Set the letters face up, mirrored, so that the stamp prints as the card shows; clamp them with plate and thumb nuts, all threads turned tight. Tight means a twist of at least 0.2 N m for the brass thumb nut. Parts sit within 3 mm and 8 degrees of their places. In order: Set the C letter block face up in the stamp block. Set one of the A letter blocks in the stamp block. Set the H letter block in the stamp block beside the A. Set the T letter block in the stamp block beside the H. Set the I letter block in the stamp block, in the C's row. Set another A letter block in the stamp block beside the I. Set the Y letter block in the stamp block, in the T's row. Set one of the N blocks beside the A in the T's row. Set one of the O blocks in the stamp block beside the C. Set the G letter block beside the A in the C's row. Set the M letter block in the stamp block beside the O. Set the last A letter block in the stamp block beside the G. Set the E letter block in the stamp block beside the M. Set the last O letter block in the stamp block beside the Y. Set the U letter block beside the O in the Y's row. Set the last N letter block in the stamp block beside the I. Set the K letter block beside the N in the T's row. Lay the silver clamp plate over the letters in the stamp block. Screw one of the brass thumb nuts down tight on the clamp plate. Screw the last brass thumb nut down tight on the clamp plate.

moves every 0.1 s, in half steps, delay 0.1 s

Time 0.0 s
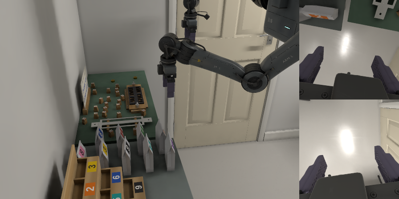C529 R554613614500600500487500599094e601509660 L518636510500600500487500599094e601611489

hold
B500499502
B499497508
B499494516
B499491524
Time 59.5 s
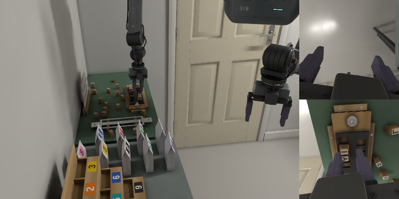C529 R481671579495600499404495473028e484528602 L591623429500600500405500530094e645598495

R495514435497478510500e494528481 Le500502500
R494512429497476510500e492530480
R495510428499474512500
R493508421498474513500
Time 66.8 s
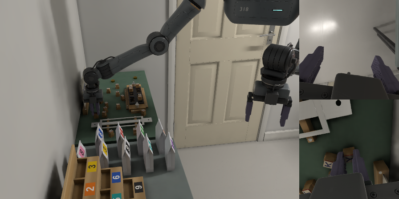C529 R426685547500600500401500488017e509598565 L591623429500600500405500530094e645598495

R505456506500510500500
R517466517500534500500
R530478526500560500500
R542486537498582499500
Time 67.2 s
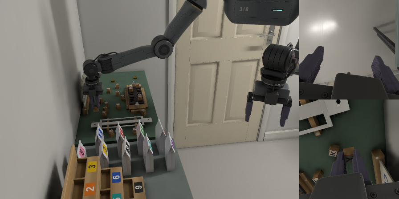C529 R427676549499600500400499500017e515604566 L591623429500600500405500530094e645598495

R549486545501596498500
R552488547501602498500
R552490547500604500500
R552492547501602498500
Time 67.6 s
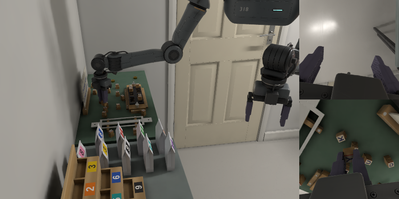C529 R437672558499600500423500564017e527611569 L591623429500600500405500530094e645598495

R551494546501602498500
R551494546500604500500
R552496547500604500500
R552496547501602498500e523506536
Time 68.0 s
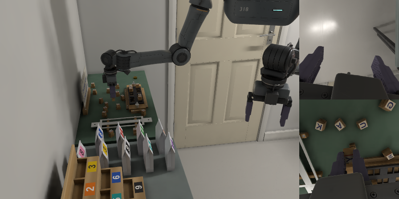C529 R449671569499600500492500600017e537616574 L591623429500600500405500530094e645598495

R550496548500602497500e518504540
R548498546498602499500e520504544
R551500546501602498500e524502546
R549502542501596498500e531502539
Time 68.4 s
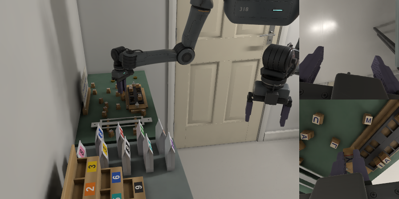C529 R459670578500600500557501582017e543617582 L591623429500600500405500530094e645599495

R543506540500586500500e538504522
R532510530500566500500e530506509
R522510521501542498500e520504500
R510506510500520500500e511502498
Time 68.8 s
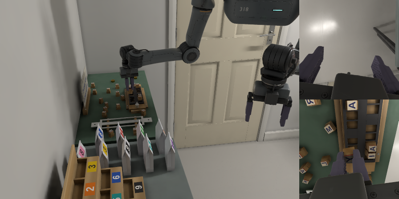C529 R469671587500600500596500527017e550618588 L591623429500600500405500530094e645598495

R503502502500506500500e504500498
hold
hold
R499522502513500492500
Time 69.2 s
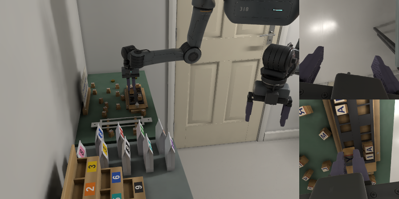C529 R471672589500600500599500513017e552618587 L591623429500600500405500530094e645598495

R499540502525500486500
R500536500524500490500
R500524497516500494500
R496514495508500496500
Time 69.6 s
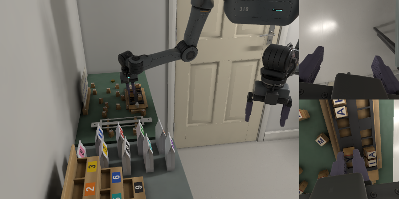C529 R471678589507599514599491512017e547616591 L591623429500600500405500530094e645598495

R493506493
R495506494493500503500
R497506498487500508500
R499506502478500514500
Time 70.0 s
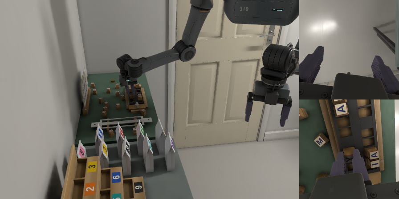C529 R470680588509598516599489512017e545616589 L591623429500600500405500530094e645598495

R503508507472500515500
R504506505483500510500
R502502504495500504500
hold
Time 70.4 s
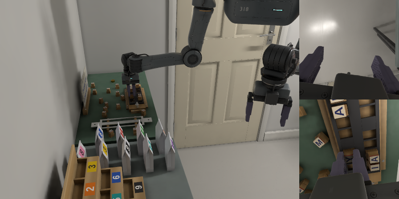C529 R471681589500600500599499512017e552619575 L591623429500600500405500530094e645598495

hold
R502502501500500500511
hold
hold
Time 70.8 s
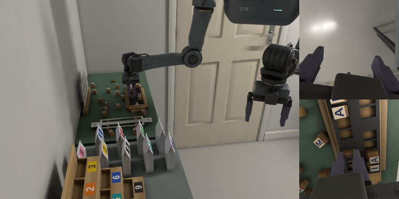C529 R471681589500600500599500513017e552619575 L591623429500600500405500530094e645598495

hold
hold
hold
R498496499
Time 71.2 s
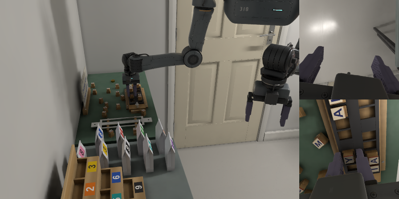C529 R471682589500600500599500513028e552619574 L591623429500600500405500530094e645598495

R500484500
R500470500
R503468492500494500500
R511472478500484500500
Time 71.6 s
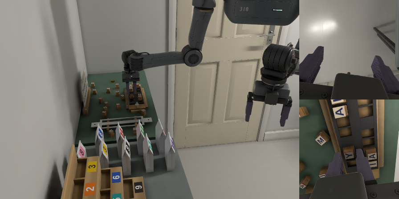C529 R471677589500600500599500513028e552619579 L591623429500600500405500530094e645598495

R524480453500470500500
R533490433500456500500
R539498422500446500500
R540504416498442499500
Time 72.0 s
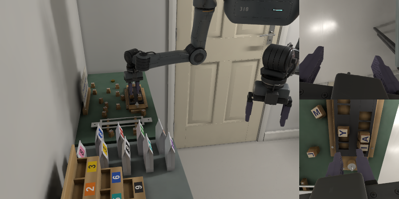C529 R476674578500600501592500539028e558619585 L591623429500600500405500530094e645598495

R540512416498442499500
R539518417500444500500
R533522426500450500500
R529526439500458500500
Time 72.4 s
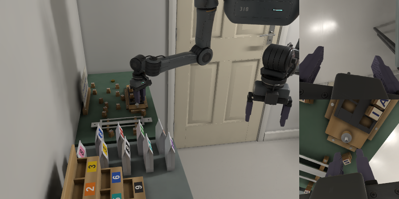C529 R484676561500600500571500571028e566619583 L591623429500600500405500530094e645598495

R518526461500474500500
R510524480500488500500
R503514492
R501506498498498499500
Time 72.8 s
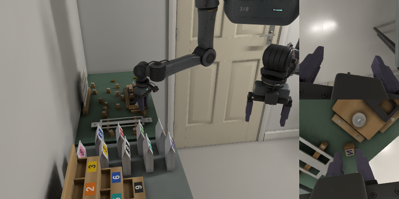C529 R489682552500600501553499585028e569620579 L591623429500600500405500530094e645598495

hold
hold
R502510501
R504520501
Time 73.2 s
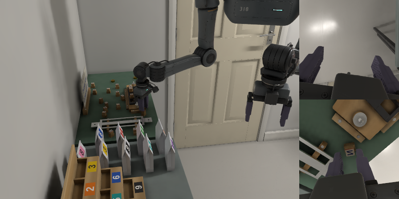C529 R489682552500600500553500585028e569620578 L591623429500600500405500530094e645598495

R504524501500498500500
R502520501500498500481
hold
R500502500
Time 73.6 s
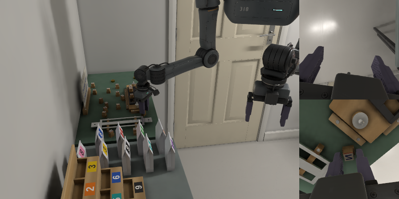C529 R489687552501600500552500585028e571620574 L591623429500600500405500530094e645598495

hold
hold
hold
R500496500
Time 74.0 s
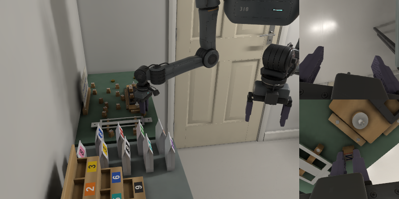C529 R489687552500600500552500585017e571620574 L591623429500600500405500530094e645598495

R500480500
R499462502
R498448503500502500500
R498446506500504500500
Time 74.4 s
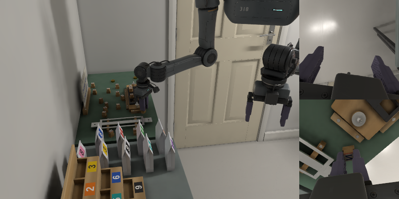C529 R489681552500600500552500585017e570620578 L591623429500600500405500530094e645598495

R489452526500514500500
R478458551500526500500
R469466574500538500500e476496530
R465474590500546500500e473496525
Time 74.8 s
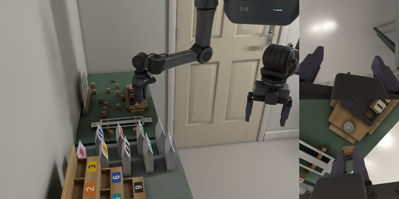C529 R486671560500600500564500577017e566619588 L591623429500600500405500530094e645598495

R461482595500548500500
R460488597500548500500
R461494600500550500500
R460498597501550498500
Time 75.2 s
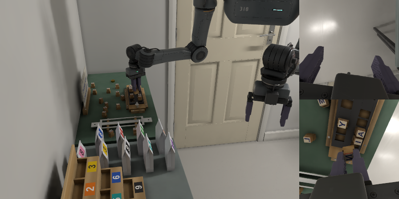C529 R479667579500600500585500553017e561618591 L591623429500600500405500530094e645598495

R463506589501546498500
R468512580502540501500
R478520555502528501500
R488524531502516501500
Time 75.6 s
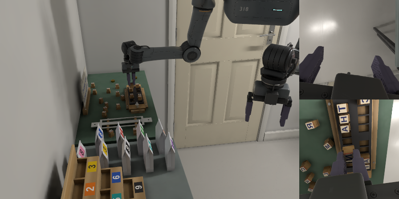C529 R471668598500600500598500520017e552618590 L591623429500600500405500530094e645598495

R495516514
hold
hold
hold
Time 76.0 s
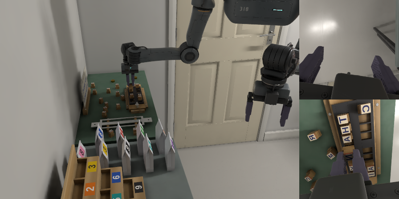C529 R469672603500600500599500513017e549618587 L591623429500600500405500530094e645598495

R498520499510500510500
R500540500522500518500
R503538495520500517500
R502524497515500513500
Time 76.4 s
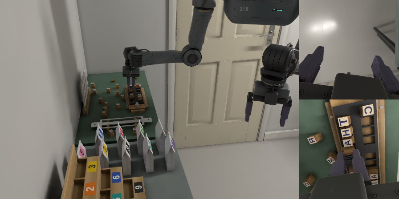C529 R469677603492599509599507513017e552619579 L591623429500600500405500530094e645598495

R502512497509500509500
R507508493
R505508496496500495500
R500508500490500490500
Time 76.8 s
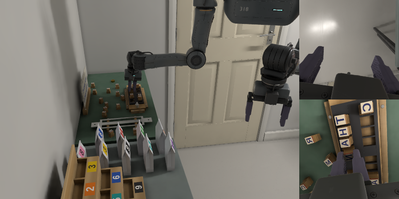C529 R470680602487598515598511514017e556619570 L591623429500600500405500530094e645598495

R497510505480500483500
R494508505477500481500
R494502505485500487500
hold
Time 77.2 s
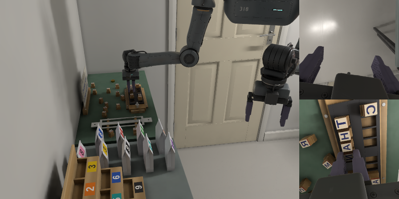C529 R469681603499600501599500513017e549618575 L591623429500600500405500530094e645598495

hold
hold
R499500502500500500511
hold
hold
